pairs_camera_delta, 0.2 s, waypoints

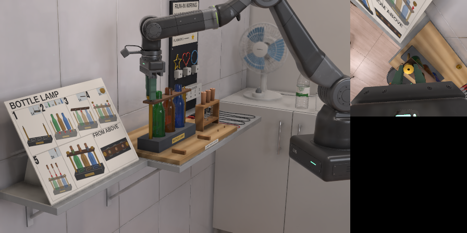R -80 -71 1716, -2 97 26, -34 -25 91, 26. Camera 586, 2 -97 -26

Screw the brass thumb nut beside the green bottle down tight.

position x=-1 y=+1 z=-1 rotation rx=+0.0 ry=-0.4 rz=+0.2 grip=+15
